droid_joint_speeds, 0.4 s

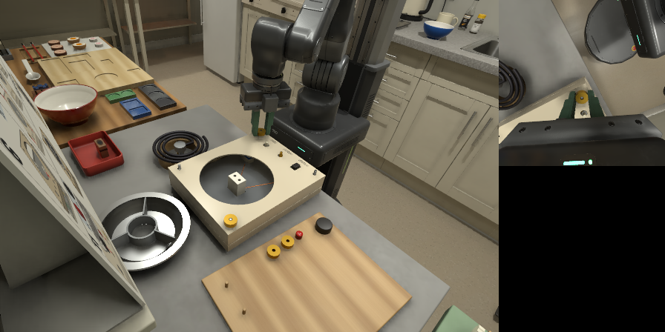R joints -23 17 112 0 51 138, 387 69 934, 0 0 -100, -91 42 0, 22. Torso joints 415. Base. Camera 841 507 1345, -53 -55 -65, -76 65 8

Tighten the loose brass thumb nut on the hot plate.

[0.00, -0.01, 0.00, 0.00, 0.01, 1.10, 0.66, 0.000, 0.000, 0.000, 0.000]
